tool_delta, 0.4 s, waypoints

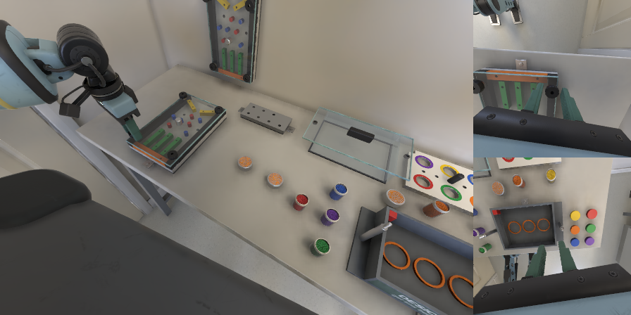R 428 246 -11, 0 100 0, 91 0 -40, 26. L -277 374 365, 0 100 0, -75 0 66, 34. Base. Camera 429, 0 80 60, 100 0 0

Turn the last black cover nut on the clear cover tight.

R500500500 L500500500500500489505
